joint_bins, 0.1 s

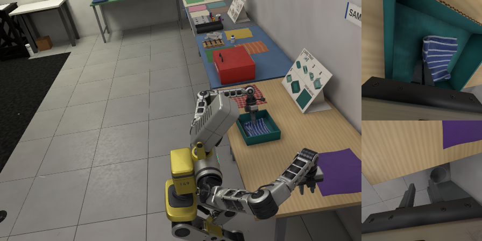R joints 137 43 -124 94 -61 86 -48, 462 -241 943, 9 0 -100, 100 -3 9, 34. L joints 125 79 -122 88 -62 88 11, 409 418 835, 2 -37 -93, 6 -93 37, 3. Torso joints 229. Base. Camera 12 -1025 2006, -4 80 -59, 99 -7 -15

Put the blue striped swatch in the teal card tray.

128 128 128 128 128 128 128 80 128 128 128 127 128 128 127 0 128 128 128 128
